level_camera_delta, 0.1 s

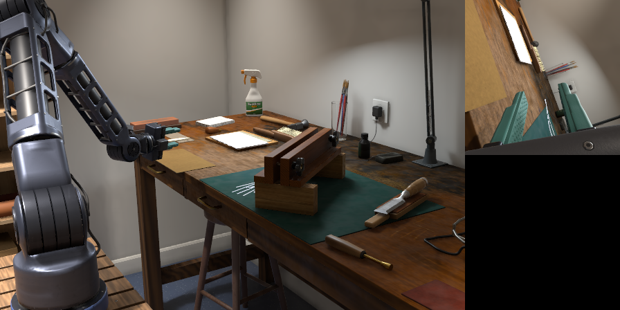R -204 466 1915, 61 7 79, 19 -98 -6, 39. Camera 597, -1 27 96, 100 3 0

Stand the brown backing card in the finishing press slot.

R443538539496487486500
